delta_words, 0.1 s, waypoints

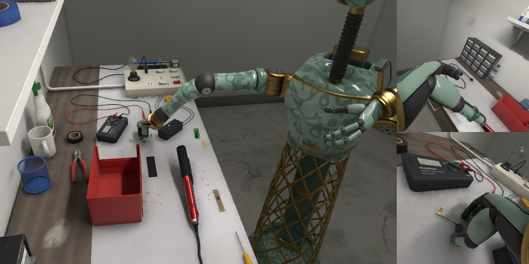R -191 842 1118, -27 96 -11, -39 0 92, 9, tips 15 23 90, 15 53 91, 5 37 62. L 318 425 650, -86 43 29, 24 -16 96, 81, tips 13 10 103, 18 -89 104, 3 -89 105. Camera 839, 3 58 81, 100 -5 0

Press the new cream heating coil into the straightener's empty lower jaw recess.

R down 2 tipaway 0 close 1t499502500i500498499m500500499 L left 2 tipaway 0
